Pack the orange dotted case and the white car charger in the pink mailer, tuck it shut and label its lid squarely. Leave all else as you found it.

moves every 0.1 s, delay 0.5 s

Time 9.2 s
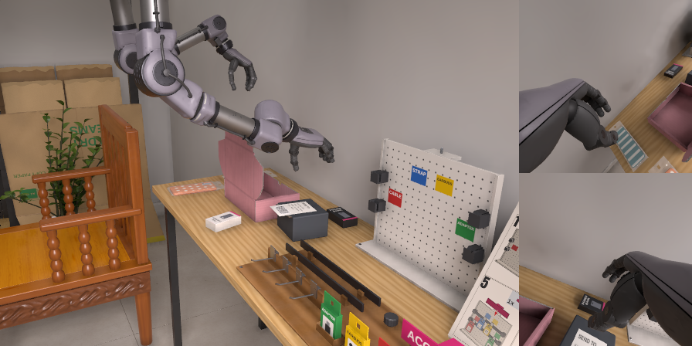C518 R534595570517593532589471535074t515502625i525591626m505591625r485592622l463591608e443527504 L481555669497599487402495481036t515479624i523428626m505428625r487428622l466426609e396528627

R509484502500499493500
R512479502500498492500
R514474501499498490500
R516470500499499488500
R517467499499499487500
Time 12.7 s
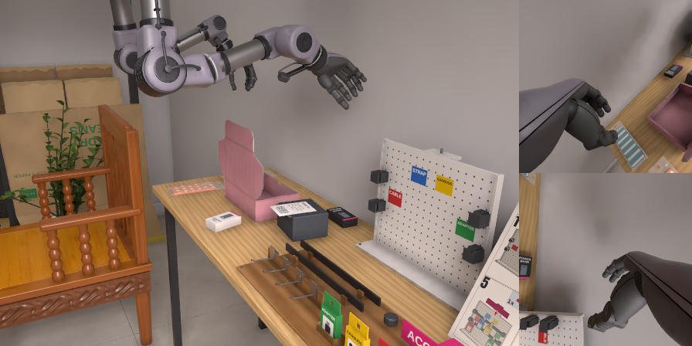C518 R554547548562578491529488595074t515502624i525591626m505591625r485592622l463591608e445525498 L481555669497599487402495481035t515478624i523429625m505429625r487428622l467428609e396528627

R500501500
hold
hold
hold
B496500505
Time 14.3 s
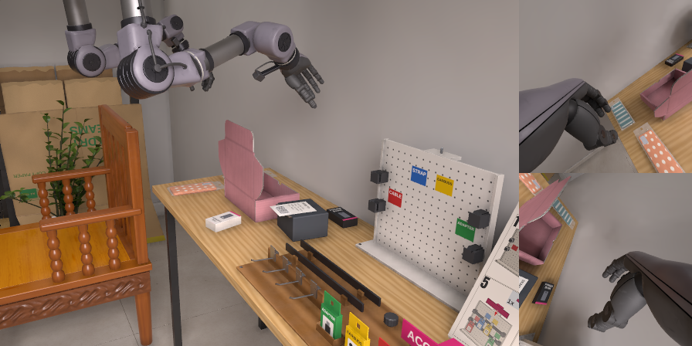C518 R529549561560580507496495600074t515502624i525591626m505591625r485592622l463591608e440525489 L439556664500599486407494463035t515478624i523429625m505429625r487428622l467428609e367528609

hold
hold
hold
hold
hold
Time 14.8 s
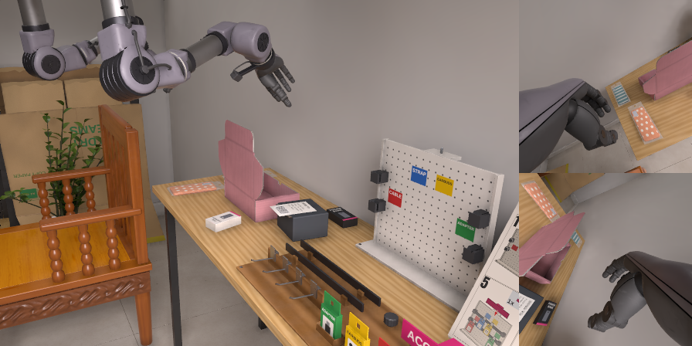C518 R514549565559580515483495598074t515502624i525591626m505591625r485592622l463591608e434525482 L411556656502599486413495451035t515478624i523429625m505429625r487428622l467428609e344528590

R500501500 L500501500
R500504500e500504500 L500504500e500504500
R500509500e500510500 L500510500e500510500
R500516500e500517500 L500516500e500517500
R500521500e500521500 L500521500e500521500
R500526500e499523500 L500525500e499522499
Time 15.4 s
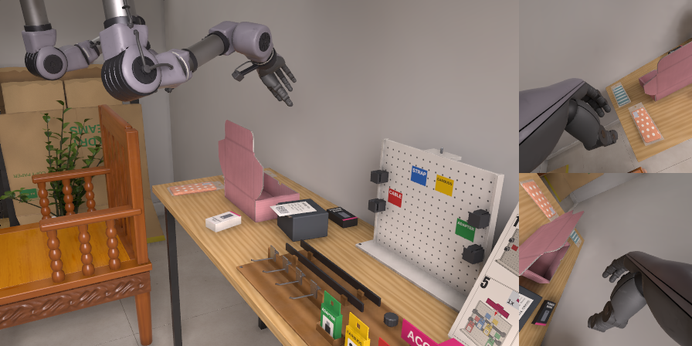C518 R515549566559580515483495598074t515502624i525591626m505591625r485592622l463591608e435525482 L413555657502599486413495451035t515478624i523429625m505429625r487428622l467428609e345528590

R500527500e498522501 L500527500e499522499
R500524500e499521500 L500524500e499521499
R500522500e499521500 L500522500e500521500
R500520500e500522500 L500520500e500522500
R500521500e500522500 L500521500e500522500
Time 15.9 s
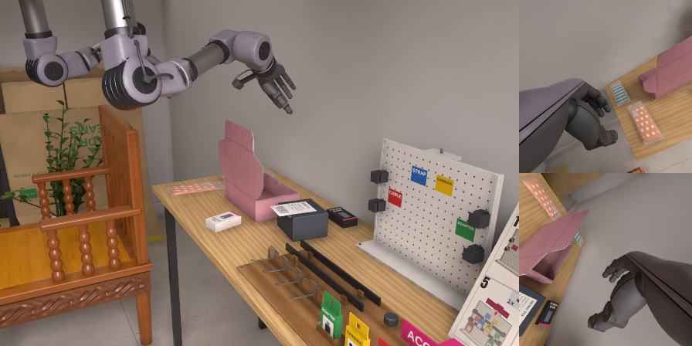C518 R515555566559580515483495598074t515502624i525591626m505591625r485592622l463591608e434530482 L413562657502599486413495451035t515478624i523429625m505429625r487428622l467428609e345534590

R500521500e500522500 L500521500e500522500
R500523500e500522500 L500523500e500522500
R500522500e500522500 L500522500e500522500
R500522500e500522500 L500522500e500522500
R500520500e500522500 L500520500e500522500
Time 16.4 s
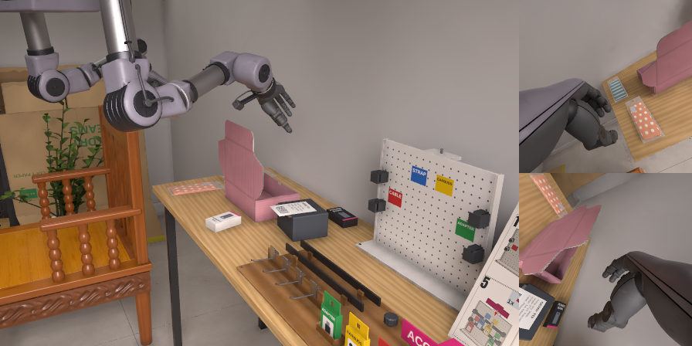C518 R515568566559580515483495598074t515502624i525591626m505591625r485592622l463591608e434542482 L413574657501599486413495451035t515478624i523429625m505429625r487428622l467428609e344545590

R500521500e500522500 L500521500e500522500
R500522500e500522500 L500521500e500522500
R500522500e500522500 L500522500e500522500
R500521500e500522500 L500521500e500522500
R500517500e501521499 L500517500e501522501
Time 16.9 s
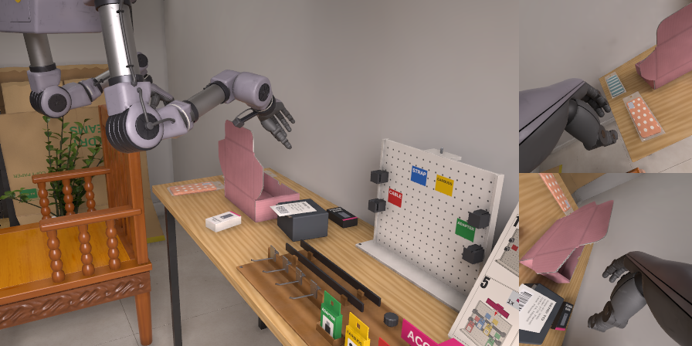C518 R515579566559580515483495598074t515502624i525591626m505591625r485592622l463591608e434553482 L413586657501599486413495451035t515478624i523429625m505429625r487428622l467428609e344556590

R500511500e502517499 L500511500e501517502
hold
hold
hold
hold
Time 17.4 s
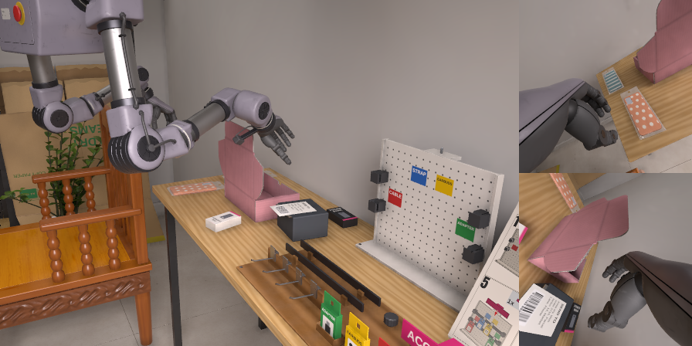C518 R515590566559580515483495598074t515502624i525591626m505591625r485592622l463591608e434564482 L413597657502599486413495451035t515478624i523429625m505429625r487428622l467428609e344567590

hold
R492493493499500501500
R483484486498499502500
R472477479496498504500
R464477477495496507500
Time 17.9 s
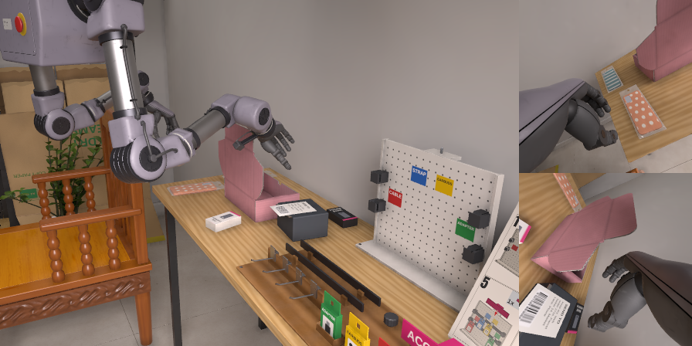C518 R515593566559580515483495598074t515502624i525591626m505591625r485592622l463591608e435569482 L413599657502599486413495451035t515478624i523429625m505429625r487428622l467428609e345572590

R457485478493494510500
R454496481491492512500
R454506488491491514500
R457513494491490514500
R461518499492489515500
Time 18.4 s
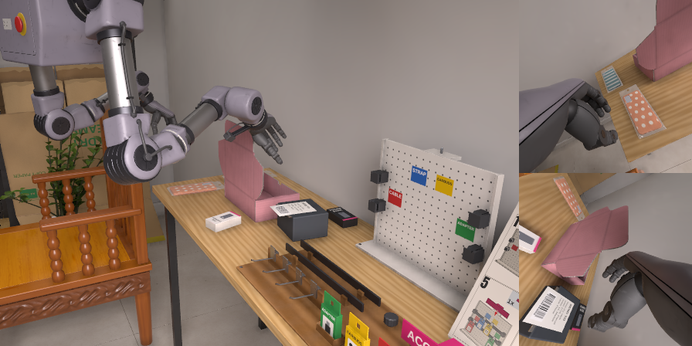C518 R507586560555582513481498598074t515502624i525591626m505591625r485592622l463591608e434567476 L413599657502599486413495451035t515478624i523429625m505429625r487428622l467428609e344572590

R464523503493488514500
R467528507493488514500
R470532511494488514500
R475536517495487514500
R481540520496487513500
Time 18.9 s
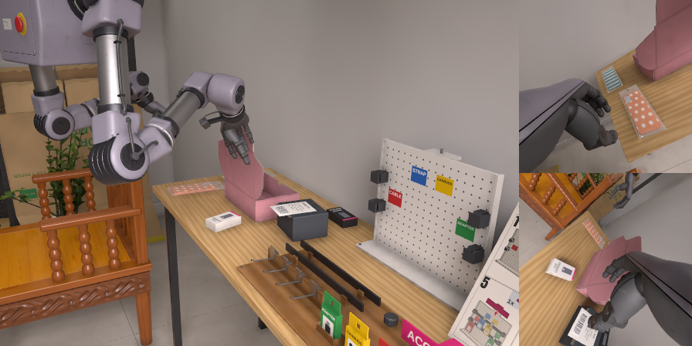C518 R484587552536593506466506594074t515502624i525591626m505591625r485592622l463591608e429564469 L413599657501599486413495451035t515478624i523429625m505429625r487428622l467428609e345572590

R490545524498489511500
R500545525499492508500
R506540522499494505500
R507529517499496503500
R504516510
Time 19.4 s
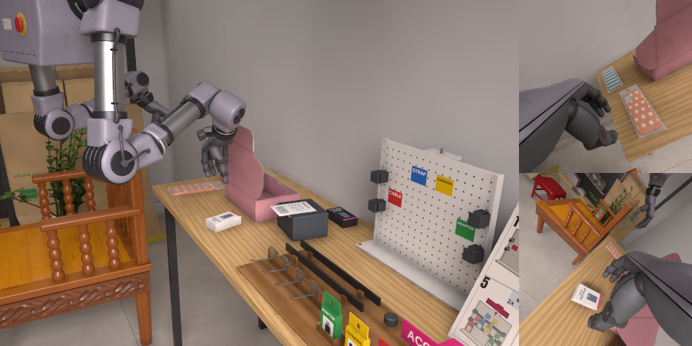C518 R467604557511599501445505583074t515502624i525591626m505591625r485592622l463591608e419570485 L413599657501599486413495451035t515478624i523429625m505429625r487428622l467428609e345572590

R502506503
hold
R500500499
R500502500
R500510500
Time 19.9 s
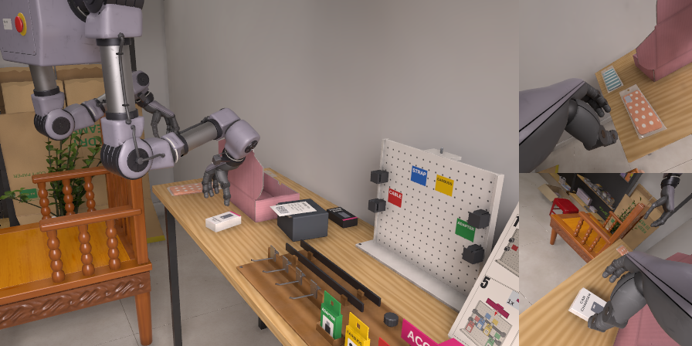C518 R467623568500600499435500576074t515502624i525591626m505591625r485592622l463591608e423572502 L413599657501599487413495451035t515478624i523429625m505429625r487428622l467428609e345572590

R500520500
R500527500
R500528501
R500524500
R500518500
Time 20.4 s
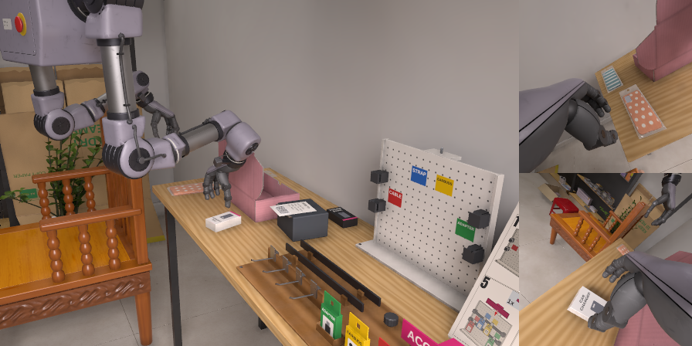C518 R468624568500600500435500576074t515502624i525591626m505591625r485592622l463591608e423572503 L413599657502599486413495451035t515478624i523429625m505429625r487428622l467428609e345572590

R500514500
R500512500
R500507500
hold
hold
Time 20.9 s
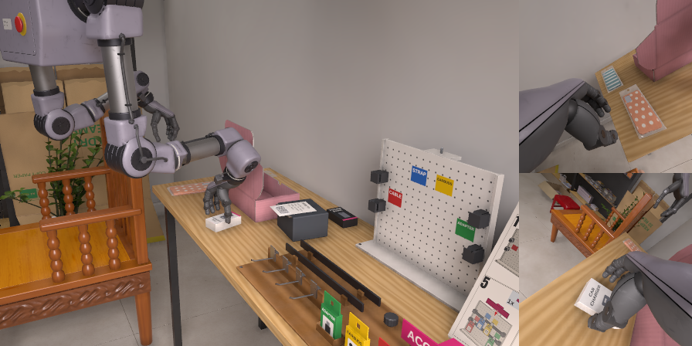C518 R468637568500600499435500576074t515502624i525591626m505591625r485592622l463591608e424572504 L413599657501599486413495451035t515478624i523429625m505429625r487428622l467428609e345572590

Rt500501500m500498500r500498500l500499501
Rt500505500i500496500m500495500r500495500l501496501
hold
Rt500505500m500495500r500495500l501495500
Rt500504500i500496500m500495500r500495500l501495500
Rt500504500m500495500r500495500l501495500
Rt500504500i500496500m500495500r500495500l501495500
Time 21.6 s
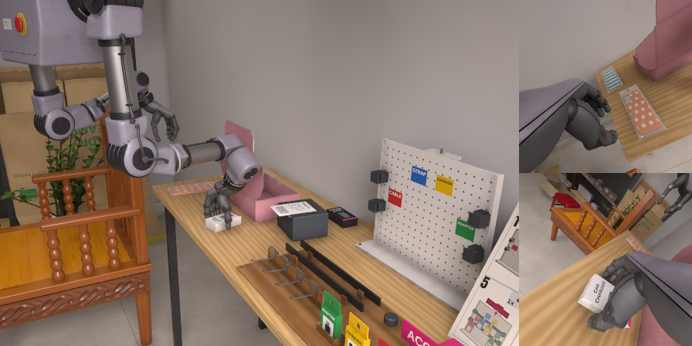C518 R468641568500600500435500576074t515502624i525591626m505591625r485592622l463591609e425572505 L413599657502599486413495451035t515478624i523429625m505429625r487428622l467428609e345572590

Rt500504500i500496500m500495500r500495500l501495500
Rt500504500i500496500m500495500r500495500l501495500
Rt500504500i500496500m500495500r500495500l501495500
Rt500504500i500495500m500495500r500495500l501495500
Rt500499500i500495500m500500499r500495500l501495500
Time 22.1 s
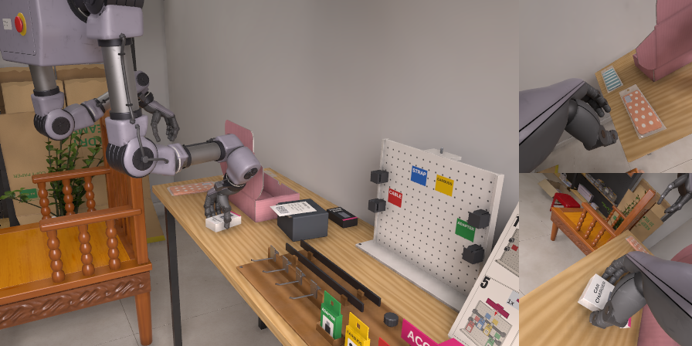C518 R468641568500600500435500576060t515509624i524585626m505583625r486584622l464583609e425572505 L413599657502599486413495451035t515478624i523429625m505429625r487428622l467428609e345572590

Ri500495500m500501500r500500499l501495500
Ri499494500r500501500l501495500
Rt499501500i500499500r500499500l500500501
Rt500508499i500498499m500498499r500500501l500501500
Rt500515499i500496499m500497499r500499500
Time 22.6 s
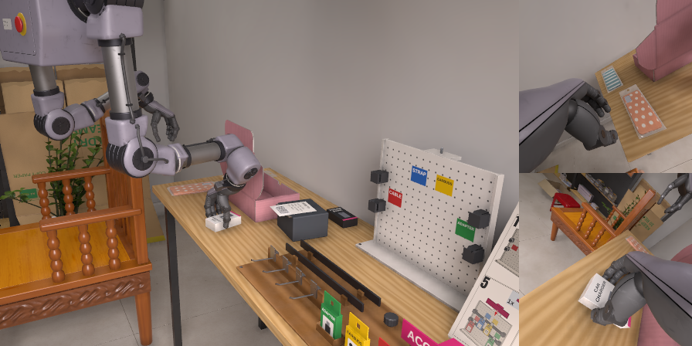C518 R468641568500600500435500576050t515513625i523579626m505577626r487577622l466575609e425572505 L413599657502599486413495451035t515478624i523429625m505429625r487428622l467428609e345572590

Rt501518498i499493499m500496499r500498500
Rt501515499i499491499l500499500
Rt501515498i499489498m500495499
Rr500497499
R500496500
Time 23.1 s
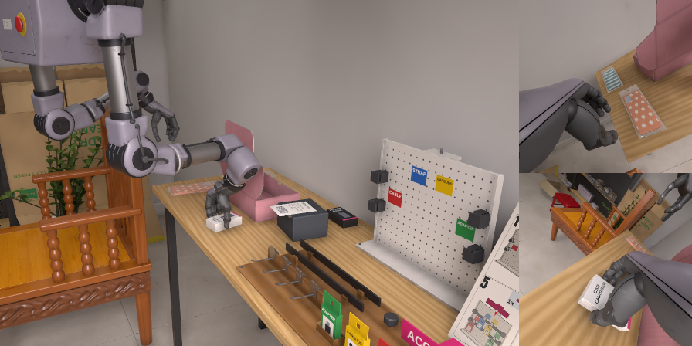C518 R468641568500600500435500576051t515511624i523575626m505578625r487575622l467572610e425572505 L413599657502599486413495451035t515478624i523429625m505429625r487428622l467428609e345572590

R500491500
R500487500
R500483500
R500477501
R500472501
R500471500
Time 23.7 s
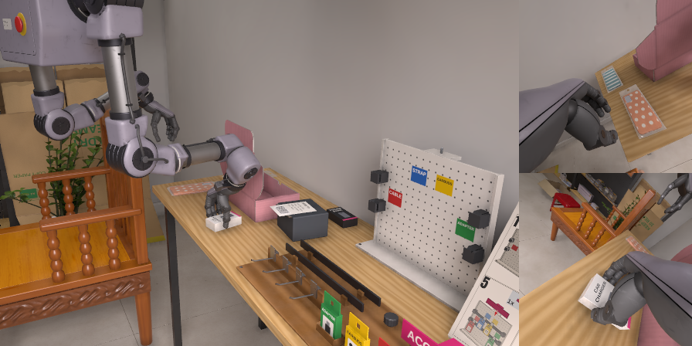C518 R468640568500600500435500576047t516513624i523575625m505575625r487574622l467572610e425572505 L413599657502599486413495451035t515478624i523429625m505429625r487428622l467428609e345572590

R500474500
R500485499
R500495500
R500500500
hold
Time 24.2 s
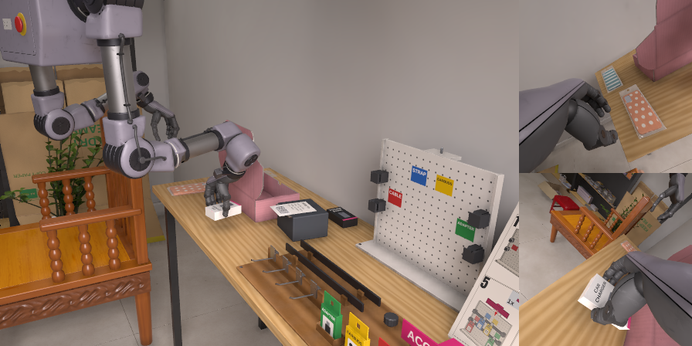C518 R467630569500600500435500576047t516513624i523575625m505575625r487574621l467572610e423572504 L413599657502599486413495451035t515478624i523429625m505429625r487428622l467428609e345572590

hold
hold
hold
R501500501
hold
hold
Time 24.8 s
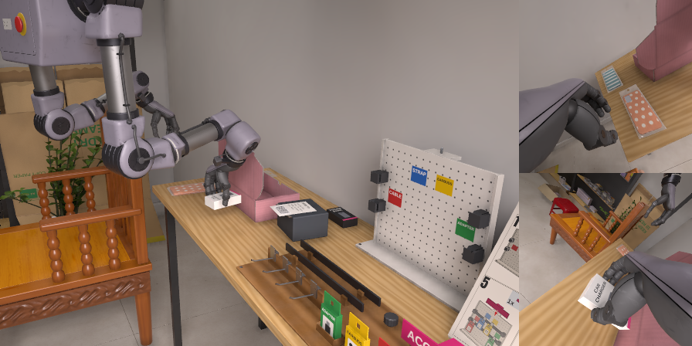C518 R467623569500600500435500576047t516513624i523575625m505575625r487574621l467572610e423572503 L413599657501599486413495451035t515478624i523429625m505429625r487428622l467428609e345572590

hold
R500487499 L504491505501500499500
R500475500 L510481510503500497500
R501469500 L516470516505500495500
R500472500 L519465519506500494500
R500482500 L521460521507500493500
L521459522507500493500
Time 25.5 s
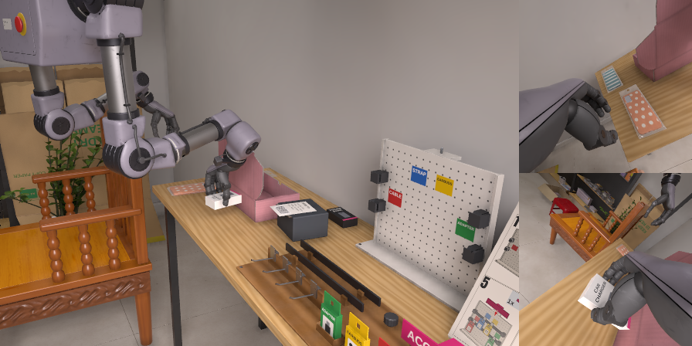C518 R468623569500600500435500576047t516513624i523575625m505575625r487574621l467572610e423572504 L413599657502599486413495451035t515478624i523429625m505429625r487428622l467428609e345572590

L522459522507500493500
L521460521507500493500
L522460521507500493500
L520462521507500494500
L517467518506500495500
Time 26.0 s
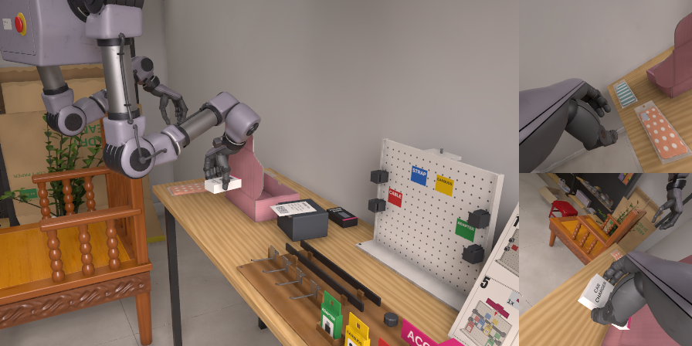C518 R468611569500600500435500576047t516513624i523575625m505575625r487574621l467572610e424572503 L422583666511599496413508451035t515478624i523429625m505429625r487428622l467428609e351570597

L513475513505500496500
L507487506
L502496502
hold
Ri499491499m500497500r500499500l499499500
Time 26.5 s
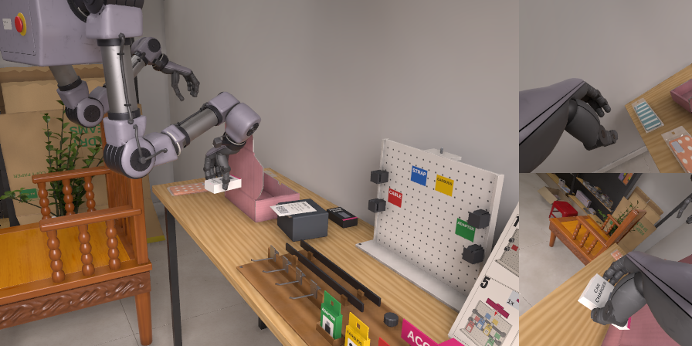C518 R468611569500600500435500576047t516513624i523575625m505575625r487574621l467572610e424572504 L433562678522597508415523453035t515478624i523429625m505429625r487428622l467428609e362566608

B501499499
B501495494
B501487485
B502477474
B503466462
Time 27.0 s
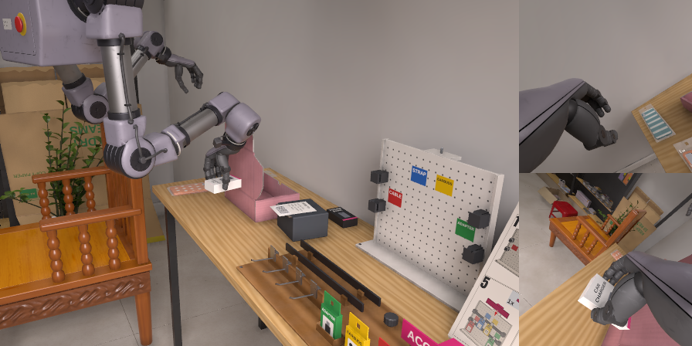C518 R468611569500600500435500576047t516513624i523575625m505575625r487574621l467572610e424572503 L435557680525596511415527454035t515478624i523429625m505429625r487428622l467428609e365564611

B503458452
B502450444
B502442435
B502437429
B503433424
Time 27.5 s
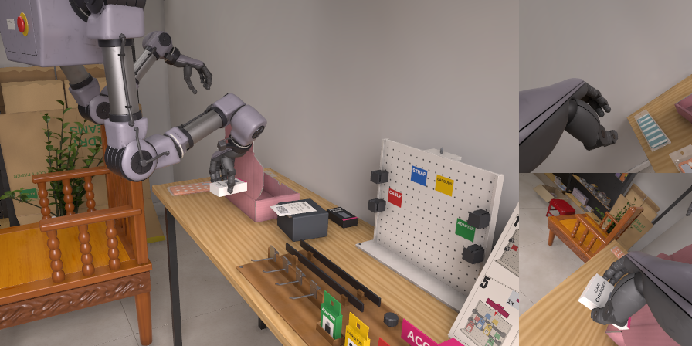C518 R474611560500600500439500579047t516514624i523575626m505575625r487575622l467572610e427572499 L447558673525596510413527459035t515478624i523429625m505429625r487428622l467428609e372564608

B502429420
B502428419
B502427418
B502427417
B502431421
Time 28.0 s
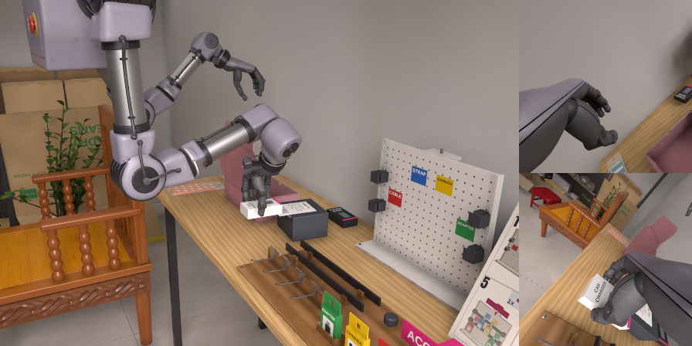C518 R497611518500600500458500591047t516514624i523575626m505575625r487575622l467572610e437572470 L497557634527596504406527479035t515478624i523429625m505429625r487428622l467428609e406564589

B502434425
B502439431
B502446439
B502453447
B502462457
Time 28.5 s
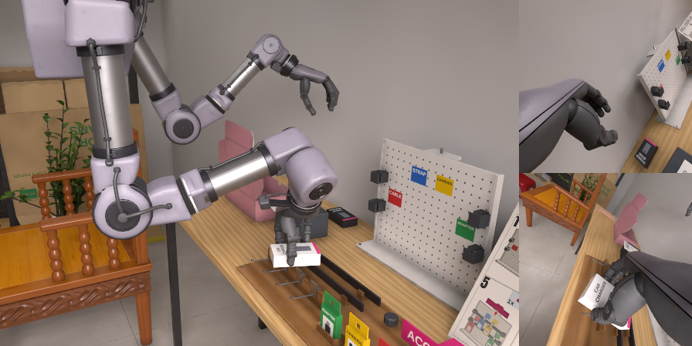C518 R513611456500600500486500599047t516514624i523575626m505575625r487575622l467572610e441572429 L545557568527596496404527507035t515478624i523429625m505429625r487428622l467428609e446564551

Rm500496499l499499500 B502471467
Rl499499500 B502482479
Rl499499500 B501492490
Rl499499500
Rl499499500
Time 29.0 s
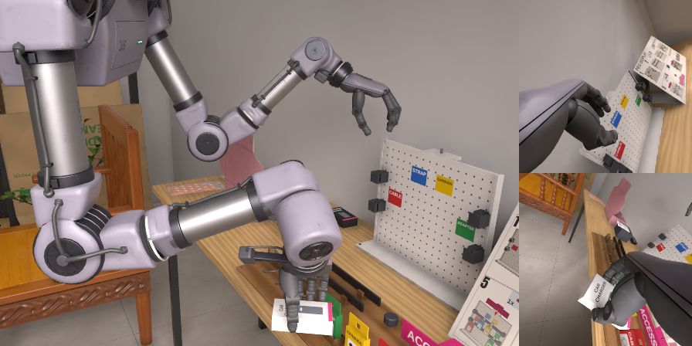C518 R511611408500600500508500600047t516514624i523575626m505575625r487575622l467572610e435572395 L568558509525596490408527528035t515478624i523429625m505429625r487428622l467428609e468564513

Rl499499500
Rl499499500
Rl499499500
Rl499499500
Rl499499500
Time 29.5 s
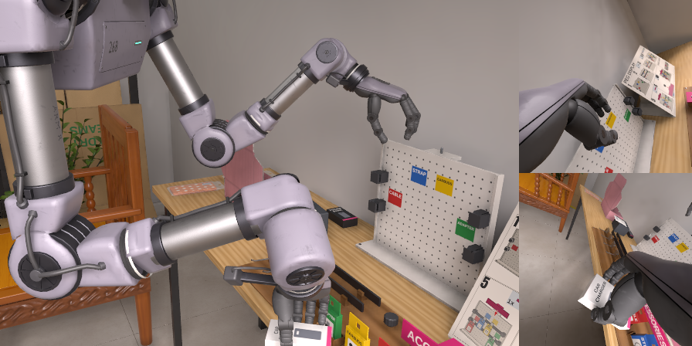C518 R509611397500600500514500599047t516514624i523575626m505575625r487575622l467572610e432572386 L571558495525596489410527533035t515478624i523429625m505429625r487428622l467428609e473564501

Rl499499500
Rl499499500
Rl499499500
Rl499499500 L499501502500498500500
Rl499499500 L495503508499494501500
Rl499499500 L491506515499489501500
Rl499499500 L487509521499484501500
Rl499499500 L485511524498482502500
Rl499499500 L484512526498481502500
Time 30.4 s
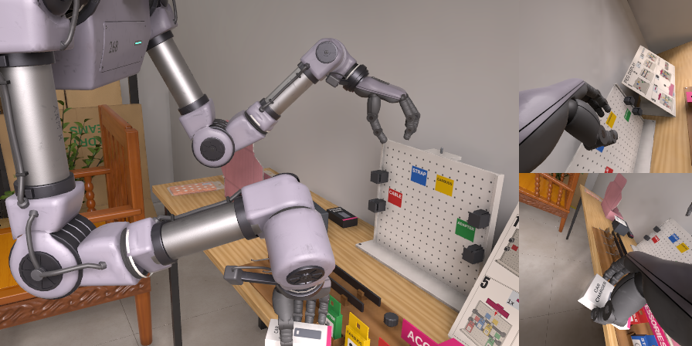C518 R509611397500600500514500599047t516514624i523575626m505575625r487575622l467572610e432572386 L571558495525596489409527533035t515478624i523429625m505429625r487428622l467428609e473564501

Rl499499500 L485511526498481502500
Rl499499500 L485511526498480502500
Rl499499500 L485511526498481502500
Rl499499500 L485512525499481502500
Rl499499500 L485513526499481503500
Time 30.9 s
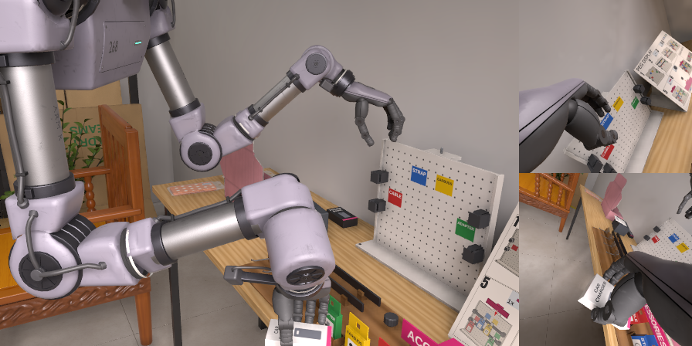C518 R509611397500600500514500599047t516514624i523575626m505575625r487575622l467572610e432572386 L566561503525597492404526513035t515478624i523429625m505429625r487428622l467428609e466567503

Rl499499500 L485514526498481503500
Rl499499500 L485514526498481502500
Rl499499500 L485514526499480502500
Rl498499500 L485514525499480502500
Rr500499500l498499500 L485515525498481502500
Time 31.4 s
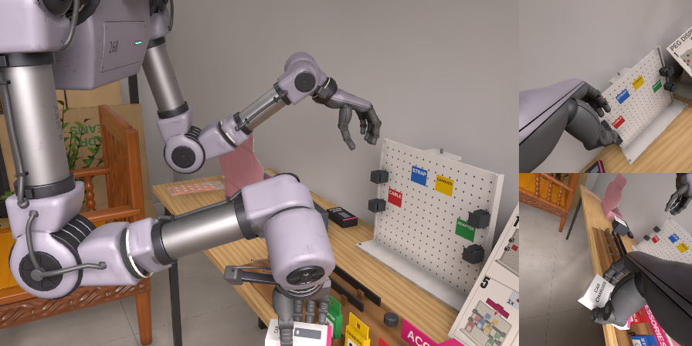C518 R509611397500600500514500599047t516514624i523575626m505575625r487575622l467572610e432572386 L558567518523597497406522475035t515478624i523429625m505429625r487428622l467428609e456569508

Rl498499500 L485516526498481503500
Rl498499500 L485517527498481503500
Rl498499500 L486516525499481502500
Rl498499500 L485517526499481502500
Rl498499500 L484518526498481502500
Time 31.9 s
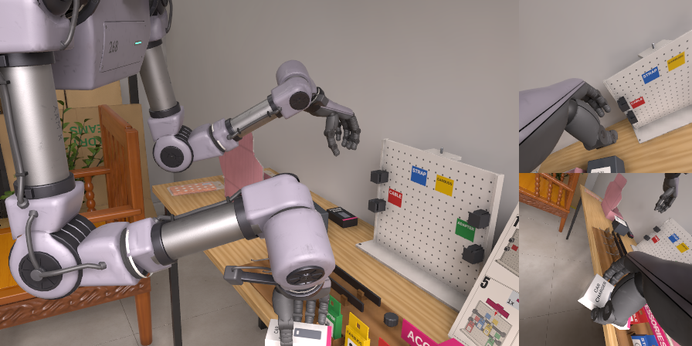C518 R509611397500600500514500599047t516514624i523575626m505575625r487575622l467572610e432572386 L550575531520598501419517444035t515478624i523429625m505429625r487428622l467428609e449570513

Rl498499500 L485518526498481502500
Rl498499500 L485519526498480503500
Rl498499500 L486519526498481503500
Rl498499500 L486519526499481502500
Rl498499500 L485520527499481502500
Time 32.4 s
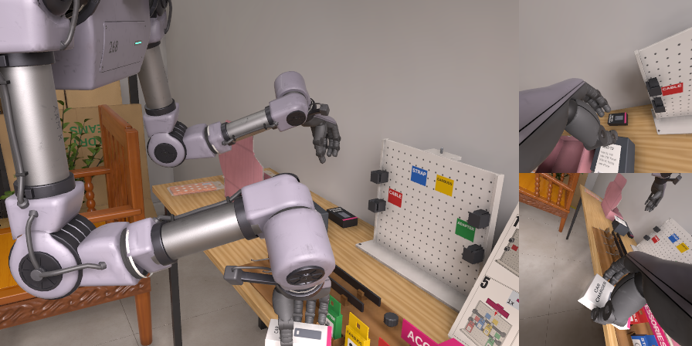C518 R509611397500600500514500599047t516514624i523575626m505575625r487575622l467572609e432572386 L542583545515599503442512419035t515478624i523429625m505429625r487428622l467428609e444569520

Rl498499500 L485521526498481502500
Rl498499500 L485522526498481503500
Rl498499500 L485522526498480503500
Rl498499500 L485522527498480502500
Rt502515498m500495498l498499500 L485522526498481502500
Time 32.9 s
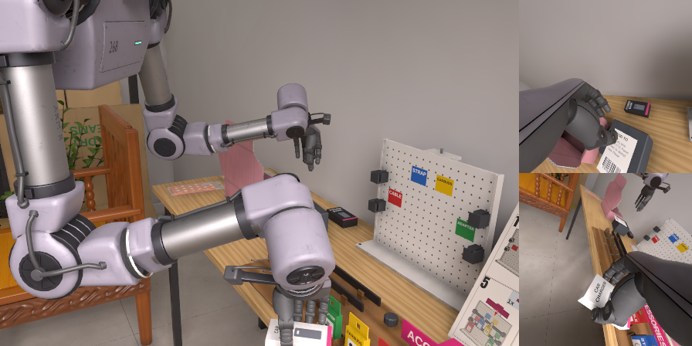C518 R509611397500600500514500599047t516514624i523575626m505575625r487575622l467572609e432572386 L534593558510599504472507404035t515478624i523429625m505429625r487428622l467428609e442567528

Rl498499500 L485522526499481503500
Rl498499500 L485523526499481503500
L485523526498481502500
L486522525498482502500
L488518522499484502500
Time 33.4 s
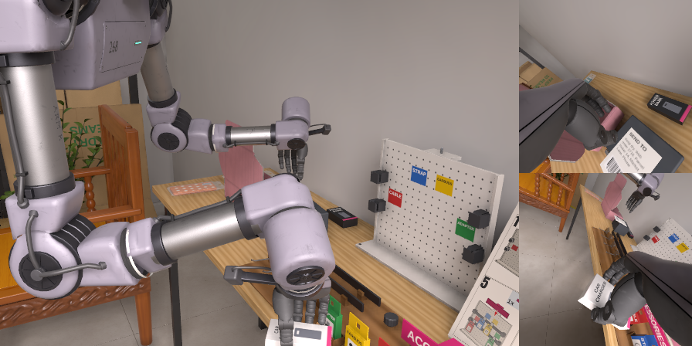C518 R509611397500600500514500599047t516514624i523575626m505575625r487575622l467571609e432572386 L526605572506600503506502400035t515478624i523429625m505429625r487428622l467428609e443564535

L492513515499489501500
L496506507500495500500
Rt500516498m500496499l500499500 L498502502
hold
hold
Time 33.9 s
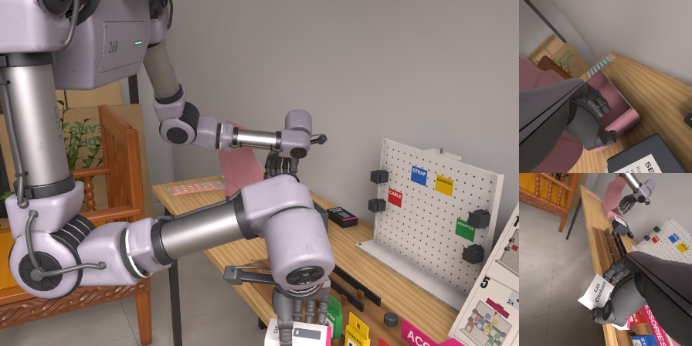C518 R509611397500600500514500599047t516513624i523575626m505575625r487575622l467571609e432572386 L518616585501600500539500408035t515478624i523429625m505429625r487428622l467428609e447561540

L498510499
L496519499
L497524498
L499523499500499500500
L500522500
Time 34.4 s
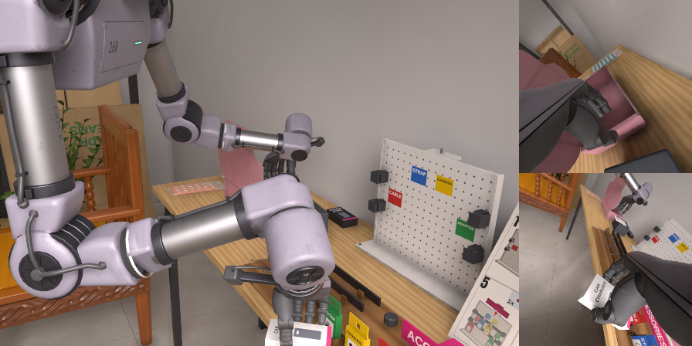C518 R509611397500600500514500599047t516514624i523575626m505575625r487575622l467571609e432572386 L516619588500600500545500411035t515478624i523429625m505429625r487428622l467428609e449560541

L500519500
L499513500
hold
hold
hold
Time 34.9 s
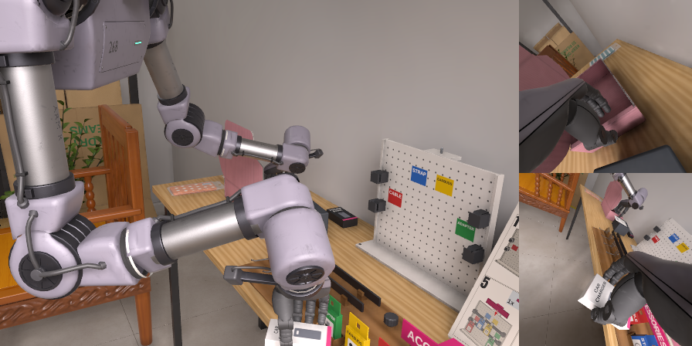C518 R509611397500600500514500599047t516514624i523575626m505575625r487575622l467571609e432572386 L515628587500600500546500411035t515478624i523429625m505429625r487428622l467428609e451562537

Lt500498500i500501500m500502500r500502500l500502500
Lt500495500i500504500m500505500r500505500l501505500
Lm500505500
Lt500495500i500505500m500505500r500505500l501505500
Lt500496500i500505500m500505500r500505500l501505500
Lt500496500m500505500r500505500l501505500
Lt500496500i500505500m500505500r500505500l501505500
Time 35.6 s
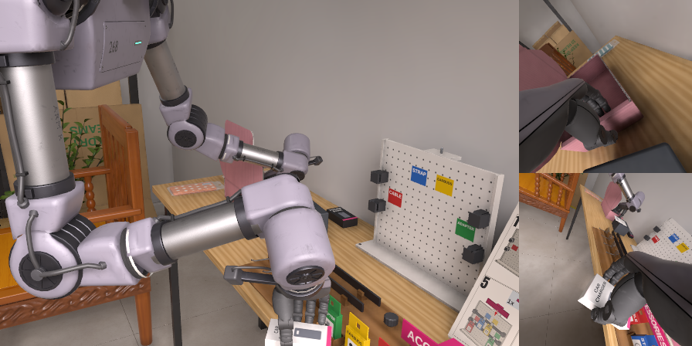C518 R509611397500600500514500599047t516514624i523575626m505575625r487575622l467571609e432572386 L515633587500600500546500411034t515478624i523429625m505429625r487429622l467428609e453563535

Lt500496500i500505500m500505500r500505500l501505500
Lt500496500i500505500m500505500r500505500l501505500
Lt500495500i500505500m500505500r500505500l501505500
Lt500495500i500505500m500505500r500505500l501505500
Lt499500500i500505500m500506500r500505500l501506500
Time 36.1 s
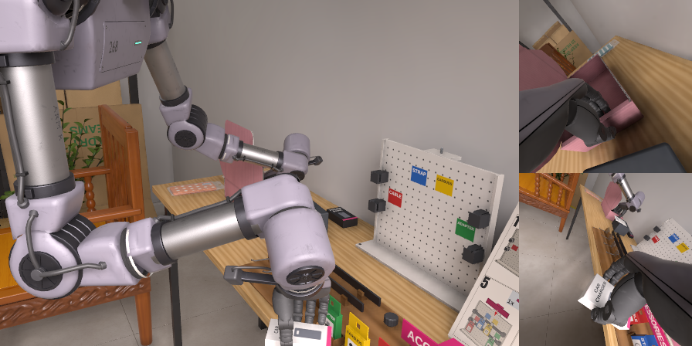C518 R509611397500600500514500599047t516514624i523575626m505575625r487575622l467571609e432572386 L515633587500600500546500411020t515471624i522436625m505437625r488437622l468436609e453563535

Li499505500m500500499r500501500
Lt500496499i500503500m500502499r500502499l501504500
Lt501488497i500503499m500502499r500502499l500502500
Lt502481494i500505497m500505498
Lt502478492i499507496m500506497l500503499
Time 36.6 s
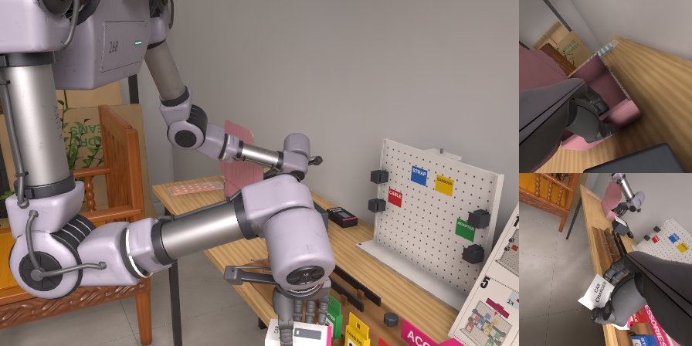C518 R509611397500600500514500599047t516514624i523575626m505575625r487575622l467571609e432572386 L515633587500600500546500411008t515466625i521443625m505444626r488444622l470443610e453563535

Lt502480493i499508496r500503499l500503499
L499500499500501500500i499509496l500503499
L492500496500504500500l500502500
L484500493500508500500l499501500
L477500492500512500500
